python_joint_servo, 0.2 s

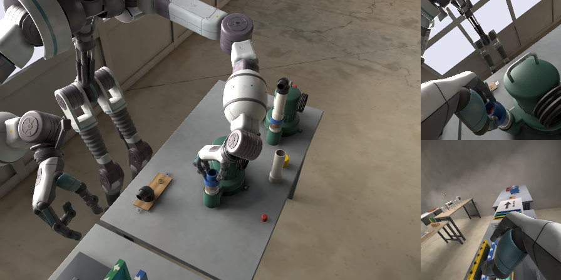R joints 21 66 2 127 22 -79 123, 664 -499 418, 74 21 -65, 26 -96 -1, 35, tips 21 20 153, 22 96 155, 9 55 93. L joints 100 14 -105 66 123 -90 -123, 672 -29 172, 0 -2 -100, 99 17 0, 32, tips 21 -31 153, 34 -83 154, 8 -83 154. Torso joints 515. Base. Camera 1171 -657 1125, -45 55 -70, 77 64 1
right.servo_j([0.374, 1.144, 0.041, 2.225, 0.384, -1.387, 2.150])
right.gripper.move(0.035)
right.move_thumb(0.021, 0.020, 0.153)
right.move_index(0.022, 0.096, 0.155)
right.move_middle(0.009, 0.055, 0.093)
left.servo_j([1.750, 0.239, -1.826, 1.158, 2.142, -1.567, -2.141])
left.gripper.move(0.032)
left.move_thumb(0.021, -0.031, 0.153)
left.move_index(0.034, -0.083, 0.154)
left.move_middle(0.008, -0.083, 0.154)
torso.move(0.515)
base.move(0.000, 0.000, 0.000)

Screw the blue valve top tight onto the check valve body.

right.servo_j([0.368, 1.143, 0.045, 2.226, 0.384, -1.384, 2.150])
right.move_thumb(0.022, 0.020, 0.153)
right.move_middle(0.009, 0.054, 0.093)
left.servo_j([1.780, 0.142, -1.893, 1.138, 2.006, -1.731, -2.497])
left.gripper.move(0.017)
left.move_thumb(0.024, -0.056, 0.146)
left.move_index(0.032, -0.071, 0.151)
left.move_middle(0.008, -0.073, 0.151)
